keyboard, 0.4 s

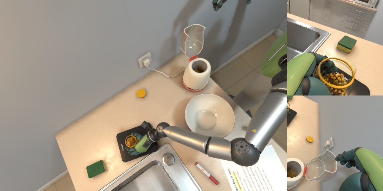R 276 467 553, 0 100 0, -100 0 -8, 96, tips 15 -12 123, 21 106 124, 4 106 125, -13 107 122, -28 104 102. L -201 887 96, -72 64 27, 37 3 93, 68, tips 17 -7 126, 21 -88 126, 4 -91 126, -13 -92 122, -29 -93 108. Camera 947, -13 92 38, 99 14 0

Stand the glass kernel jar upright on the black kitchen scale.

L> z26 thumb 0 6 0 index 0 -7 0 middle 0 -3 0 ring 0 -5 0 little 1 -2 -1
